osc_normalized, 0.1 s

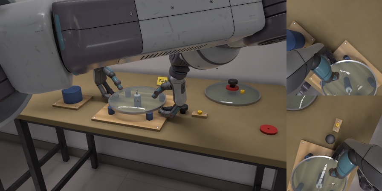R 707 -301 62, 22 79 -57, -15 -55 -82, 44, tips 22 26 153, 30 91 155, 6 91 155. L 771 -75 63, -22 -79 -57, -15 -55 82, 40, tips 22 -30 153, 30 -90 155, 6 -90 154. Camera -171 -568 525, 85 33 -42, 34 -94 -5

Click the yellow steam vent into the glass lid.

[-0.012, -0.040, 0.003, 0.000, 0.000, 0.000, 0.27, 0.000, 0.000, 0.000, 0.000, 0.000, 0.000, 0.000, 0.000, 0.000, 0.010, 0.040, 0.003, 0.000, 0.000, 0.000, 0.30, 0.000, 0.000, 0.000, 0.000, 0.000, 0.000, 0.000, 0.000, 0.000]
